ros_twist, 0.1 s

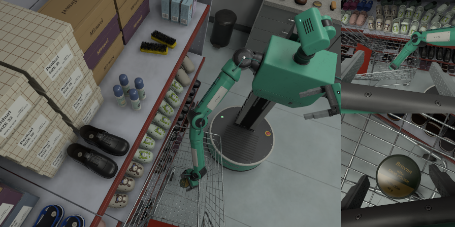R 639 -306 496, 27 -30 -91, -75 -67 0, 100. L 385 14 1398, 28 -76 -58, -95 -14 -27, 110. Camera 980 -288 2141, -43 -17 -89, -39 92 1

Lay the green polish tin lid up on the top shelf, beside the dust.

right_twist: {linear: {x: -0.002, y: -0.004, z: 0.005}, angular: {x: 0.00, y: 0.00, z: 0.00}}
right_gripper: {position: 0.067}
left_twist: {linear: {x: 0.000, y: 0.000, z: 0.000}, angular: {x: 0.00, y: 0.00, z: 0.00}}
left_gripper: {position: 0.110}
